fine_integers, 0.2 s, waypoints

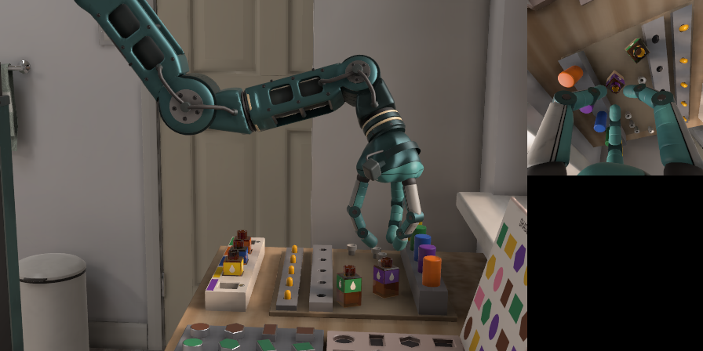R 579 -62 100, 0 0 -100, -63 78 0, 30, tips 0 -23 152, 20 12 153, -20 12 153. Base. Camera 471 -1232 422, -7 98 -19, 100 7 0
57889,-6176,10001,10460,-29623,12,3019,0,-2331,15248,2037,1176,15267,-2022,1167,15284,0,0,0

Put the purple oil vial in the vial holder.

57876,-6177,8146,10455,-29612,5,3076,0,-2251,15249,2086,1187,15269,-2053,1139,15280,-23,0,-3
